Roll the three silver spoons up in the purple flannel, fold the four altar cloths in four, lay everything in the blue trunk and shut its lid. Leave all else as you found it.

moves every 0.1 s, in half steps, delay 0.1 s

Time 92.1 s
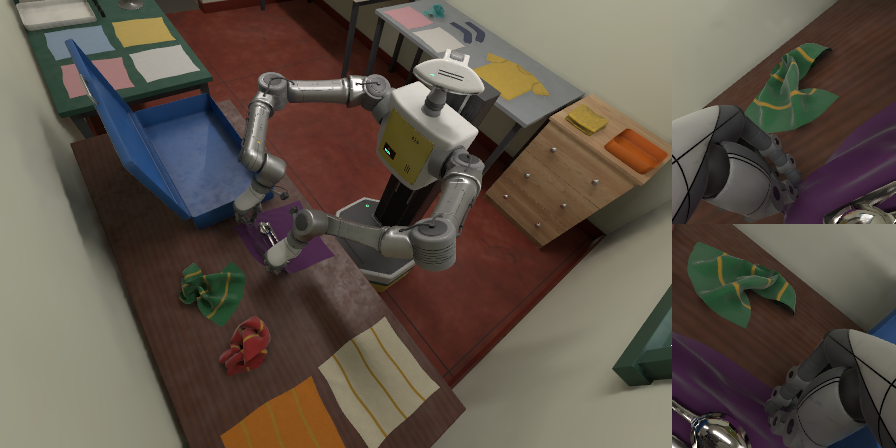C557 R454736395502600502419503442000t518546631i526557637m506556635r488556632e465673496 L482736354502600501581498558000t519449632i527437636m506447632r489454560e580650337

Rt499497501i501503501m501502501 Lt500494497
Rt497484504i503524504m501514504r500494495 Lt500493498
Rt493461503i502540502m501529504r501482474 Lt500493498
Rt492453500i503545498m500541501r501484453 Lt500493498
Rt494464498i498528497m500537498r501496451 Lt500494497
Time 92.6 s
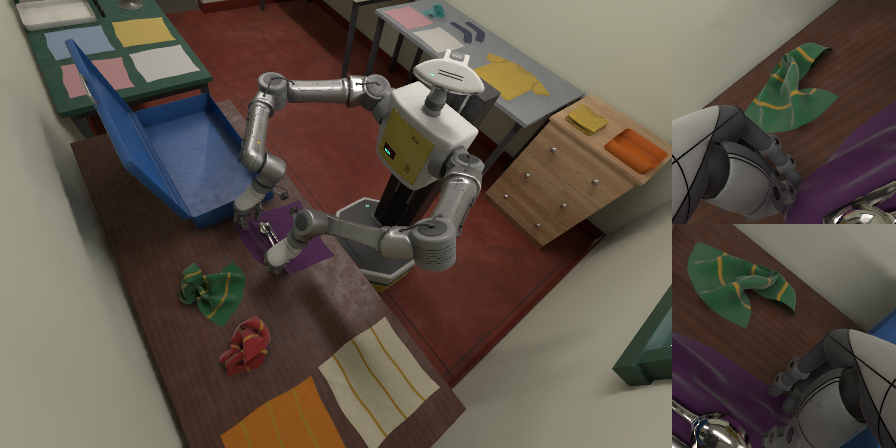C557 R454736395502600502419503442062t512511636i529594639m507585639r489537603e465673496 L482736354502600501581498558000t519449632i527437636m506447632r489454560e580650337

Ri497518496r500504471 Lt500494497
Rt499493499m500514497 Lt500494497
Rt499495499r500502496 Lt500493497
Rt500501500i499502499m500501499r500502497 Lt500493497
R500498500i499500500m499500500 Lt500493497
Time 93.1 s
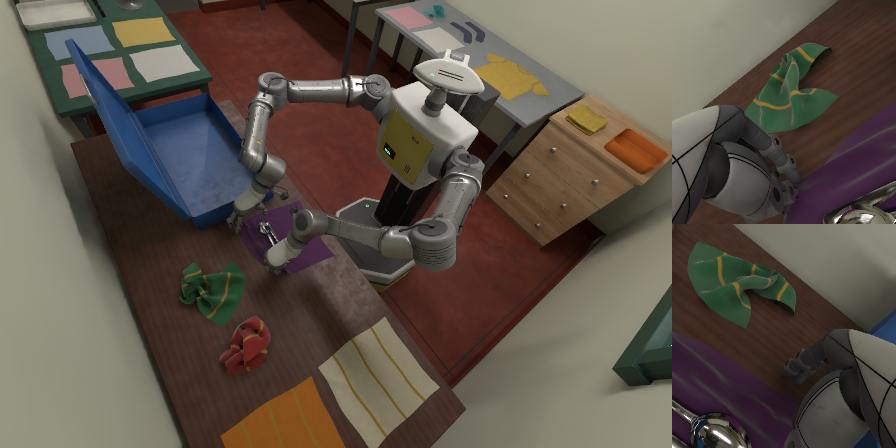C557 R454736395502600502419503442103t509491633i526610636m507611635r489543572e465673496 L482736354502600501581498558000t519449632i527437636m506447632r489454560e580650337

R497500500t500507502m500498501r500501498 Lt500493497
R497500500499500502500t500502500i500504499m500499500r500500499 Lt500493498
R498500499t501504500i500500499m500496500 Lt500493498
R498500499499500502500i500495500m500493500 Lt500493497
R498500499t501504500i500491500m500495500 Lt500494497
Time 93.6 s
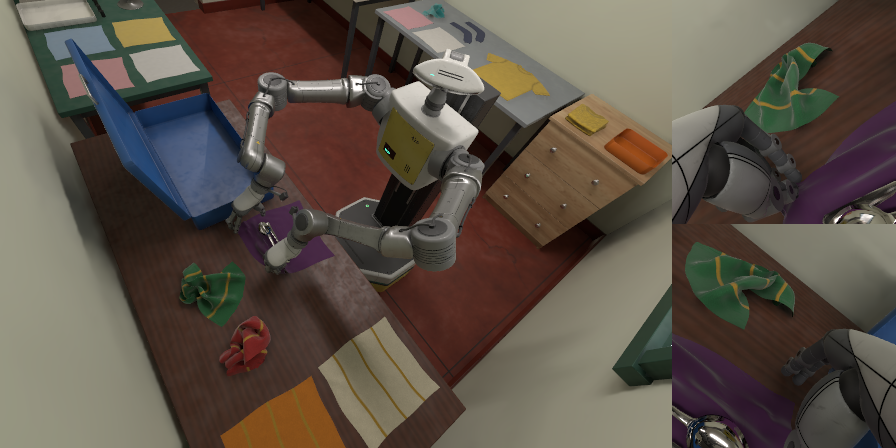C557 R453736395501600501419502442093t510498634i525608636m507606636r489543571e465673496 L482736354502600501581498558000t519449632i527437636m506447632r489454560e580650337

R497500500499500502500t501504500i500490500m500494500 Lt500494497
R496498499t501505500i500491500m500495500 Lt500494497
R496500499499500502500t501504500i500496500m500493500 Lt500493497
Rt501505500i500496500 Lt500493498
R498500499499500502500t501507500i500496500m500493500 Lt500493498i497511497
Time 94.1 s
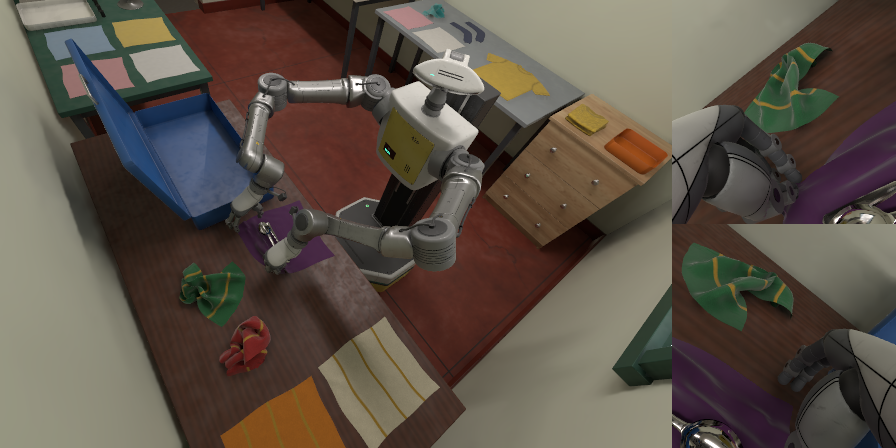C557 R451737394500600500419501442076t511505634i525596636m507597636r489543571e465674496 L482736354502600501581498558000t519449632i527437636m506447632r489454560e580650337

R498498499t501509500i500495500 Lt500493498
R498500499499500502500t502510500i500494500m500493500 Lt500494497
R497500500t501504500m500494500 Lt500493497i497512496m500502500
R496500499t501504500i500494500m500492500 Lt500493497
R496498499499500502500t500503500 Lt500493497
